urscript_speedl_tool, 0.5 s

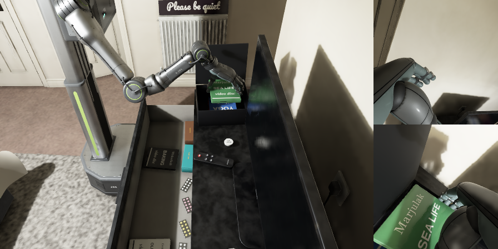R 151 825 1075, 0 100 0, 100 0 3, 114, tips 19 -17 145, 25 132 144, 4 132 145, -14 131 142, -33 120 124. L 131 171 1466, -1 45 -89, -100 3 3, 114, tips 18 13 147, 25 -124 148, 5 -125 149, -15 -125 145, -33 -123 122. Camera 1898, -2 70 72, 100 3 0

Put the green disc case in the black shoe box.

speedl(in_tool([-0.004, 0.000, 0.066, 0.00, 0.00, 0.00]), a=5) # right
rq_move(0) # right
set_thumb([-0.001, -0.003, 0.001]) # right
set_index([-0.001, -0.003, 0.000]) # right
set_middle([0.000, 0.000, 0.000]) # right
set_ring([0.000, 0.000, 0.000]) # right
set_little([0.000, 0.000, 0.000]) # right
speedl(in_tool([0.000, 0.000, 0.000, 0.00, 0.00, 0.00]), a=5) # left
rq_move(0) # left
set_thumb([0.000, 0.000, 0.000]) # left
set_index([0.000, 0.000, 0.000]) # left
set_middle([0.000, 0.000, 0.000]) # left
set_ring([0.000, 0.000, 0.000]) # left
set_little([0.000, 0.000, 0.000]) # left
